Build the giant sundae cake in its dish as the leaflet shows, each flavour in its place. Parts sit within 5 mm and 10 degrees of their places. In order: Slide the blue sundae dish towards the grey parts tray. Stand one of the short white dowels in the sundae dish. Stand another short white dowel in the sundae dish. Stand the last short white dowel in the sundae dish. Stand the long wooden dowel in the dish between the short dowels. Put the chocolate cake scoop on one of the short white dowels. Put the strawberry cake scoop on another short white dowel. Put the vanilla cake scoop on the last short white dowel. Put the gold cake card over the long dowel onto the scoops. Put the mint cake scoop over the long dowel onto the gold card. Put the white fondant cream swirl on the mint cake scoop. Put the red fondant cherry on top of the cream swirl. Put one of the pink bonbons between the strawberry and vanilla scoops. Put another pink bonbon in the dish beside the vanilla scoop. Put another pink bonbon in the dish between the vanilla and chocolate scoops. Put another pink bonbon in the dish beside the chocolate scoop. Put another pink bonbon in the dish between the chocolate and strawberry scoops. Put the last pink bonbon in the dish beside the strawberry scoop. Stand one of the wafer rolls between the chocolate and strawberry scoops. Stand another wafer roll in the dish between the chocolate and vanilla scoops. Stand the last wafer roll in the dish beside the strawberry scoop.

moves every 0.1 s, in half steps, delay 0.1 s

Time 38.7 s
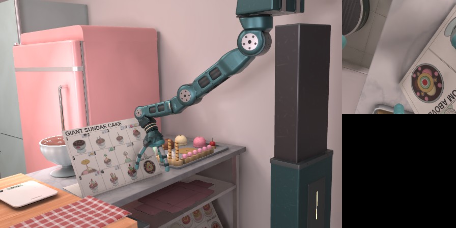C509 R477619639500600500434500575148t500416653i573542653m427542653e519538621

hold
R497500489499502499500
R493502469496502499500
R490504452494504497500
R490506444493506496500
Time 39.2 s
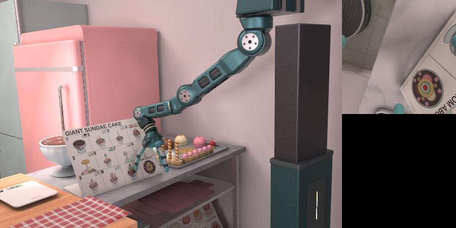C509 R476619635501600498435502576148t500416653i573542653m427542653e518538620

R486504430491510495500
R481504412488514495500
R478502397487518493500
R477498396487524491500
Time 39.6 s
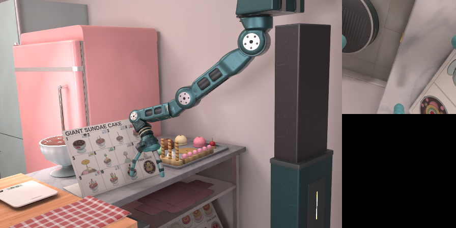C509 R473620619505600491442510581148t500416653i573542653m427542653e516540614

R478492409488530492500
R479486429493534493500
R487482452497536494500
R492476476500538494500
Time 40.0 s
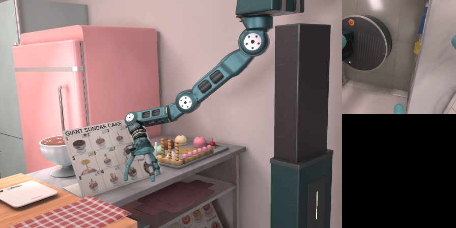C509 R468618601508598484463518591148t500416653i573542653m427542653e516543607

R497474497501538496500
R498472514506538497500
R502470527508538497500
R506468538510538495500
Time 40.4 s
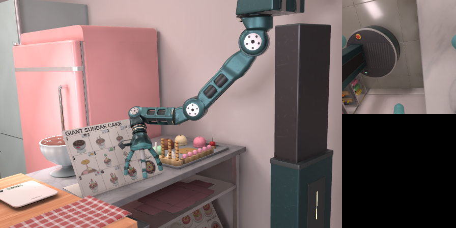C509 R467612601507599485490516598148t500416653i573542653m427542653e523550605

R507466548511538497500
R509464552513536498500
R512464558514536497500
R515464563514536497500
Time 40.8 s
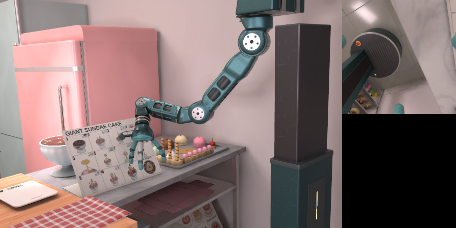C509 R469605611505600492517507598148t500416653i573542653m427542653e529555607

R517464567514536497500
R517462570514536497500
R517462573514536497500
R518462574515536498500
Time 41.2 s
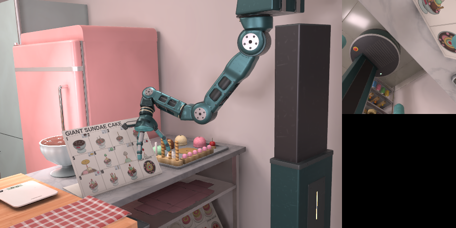C509 R472597626507600500543497590148t500416653i573542653m427542653e532556610

R522460576515536498500
R524460577515536498500
R523460578515536498500
R524460580514536500500
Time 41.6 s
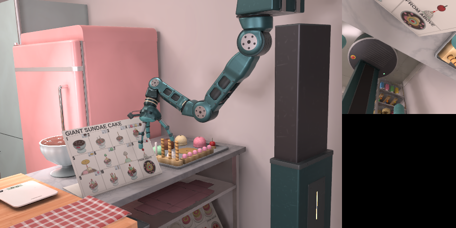C509 R477589642509599509565487575148t500416653i573542653m427542653e534555615

R527460580514536500500
R528458581515536498500
R528458578515536498500
R528458578517536499500
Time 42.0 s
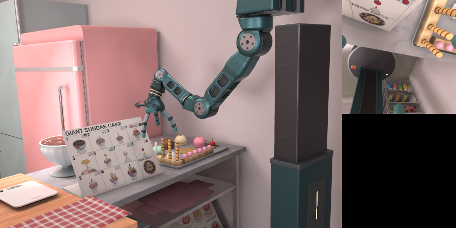C509 R483580660513598516583480553148t500416653i573542653m427542653e534552621

R532460577516536501500
R532460577514536500500
R534460575514536500500
R532458574514536500500
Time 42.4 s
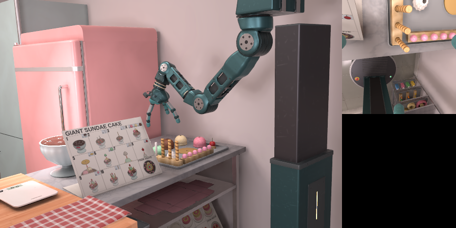C509 R490571676518596522593476526148t500416653i573542653m427542653e535548628

R534460572514536502500
R534460570514536502500
R533460567513536501500
R531460564513536501500
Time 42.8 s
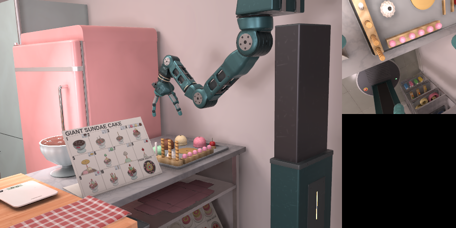C509 R497562692524594525597476498148t500416653i573542653m427542653e535543635

R526464563514536502500
R521466563513536504500
R511470565511536502500
R502472571511538500500
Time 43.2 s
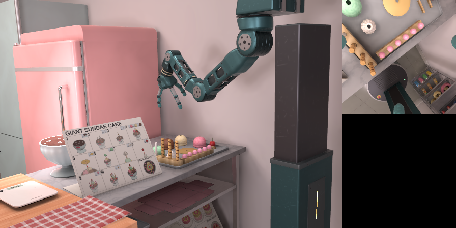C509 R503555705529592526593479470148t500416653i573542653m427542653e535537641

R494478571513536498500
R490480570513532498500
R489486558511528500500
R492488547508524500500
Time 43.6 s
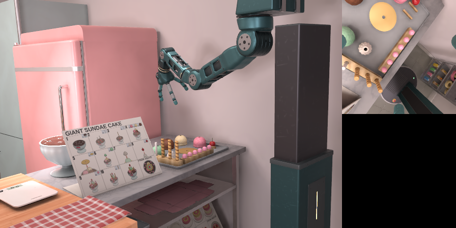C509 R502550720537590525582481445148t500416653i573542653m427542653e532524648

R497492533508516500500
R498494523506510500500
R499498510503506500500
R499498504
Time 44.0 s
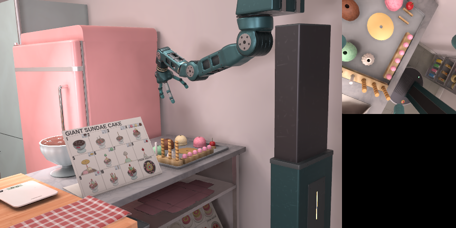C509 R501548727540588524574483435148t500416653i573542653m427542653e529515651

hold
hold
hold
B500500502
B500500508
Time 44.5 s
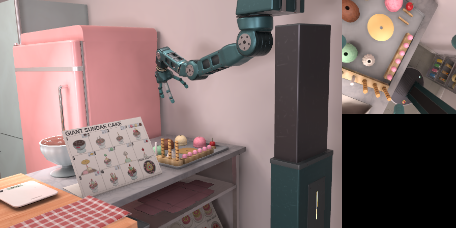C509 R501548727540588524574484435148t500416653i573542653m427542653e529514651

B500500516
B500500525
R497500497 B500500533
B500500540
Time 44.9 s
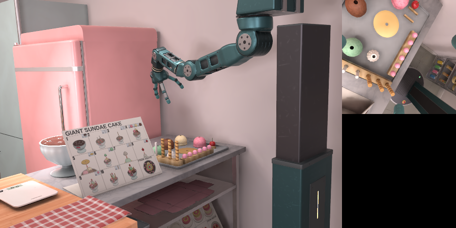C509 R493549722539588526578484439148t500416653i573542653m427542653e526514648

R497498497 B500500546
B500500553
R499500498 B500500560
R499500498 B500500566
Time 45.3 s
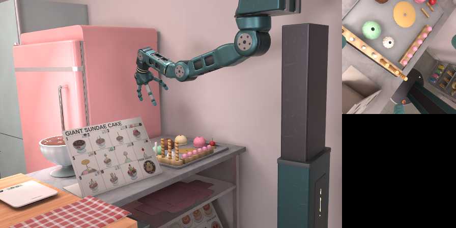C509 R472548706535588531586484451148t500416653i573542653m427542653e516514639

B500500571
B500500574
R499500498 B500500578
R499500498 B500500581
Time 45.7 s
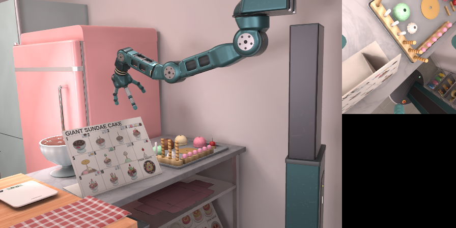C509 R446548678528588538594484470148t500416653i573542653m427542653e504514622

B500500584
B500500585
B500500586
B500500586
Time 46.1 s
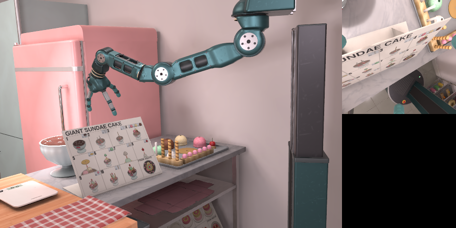C509 R424548639517588544598484494148t500416653i573542653m427542653e494514599

B500500585
B500500583
B500500580
B500500577
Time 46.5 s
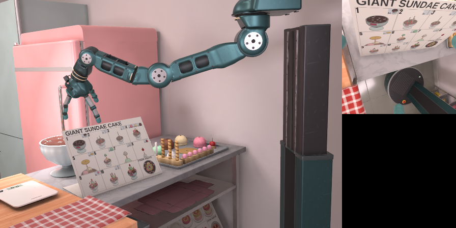C509 R413548595506588547597484518148t500416653i573542653m427542653e490514574

B500500572
B500500568
B500500563
B500500557
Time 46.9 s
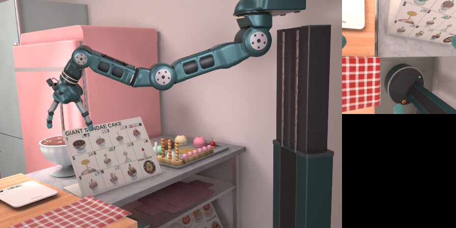C509 R411548557496588547591484538148t500416653i573542653m427542653e491514552

R501500503 B500500550
B500500544
R498500504 B500500536
B500500528
